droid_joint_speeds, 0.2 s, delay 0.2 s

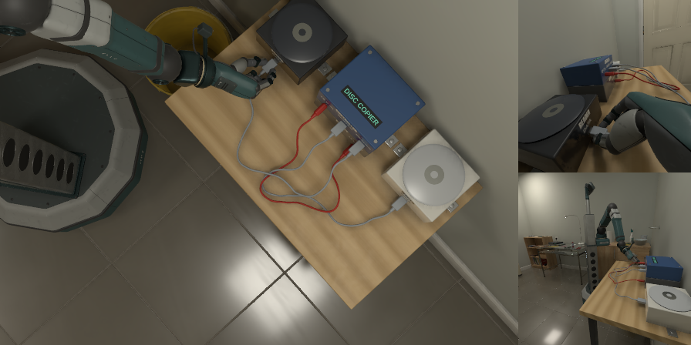R joints 84 49 109 -37 66, 167 -639 27, 61 -49 -62, -65 -76 -3, 3, tips 15 36 124, 15 62 125, 7 45 63. Torso joints 587. Base. Camera -185 -677 1373, 10 1 -100, 17 -99 1

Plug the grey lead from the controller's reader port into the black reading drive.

[0.00, -0.04, 0.01, 0.03, 0.00, 1.00, -0.010, 0.005, -0.006, 0.000, 0.005, 0.005, 0.000, 0.000, 0.000, 0.000, 0.000, 0.000, 0.00]
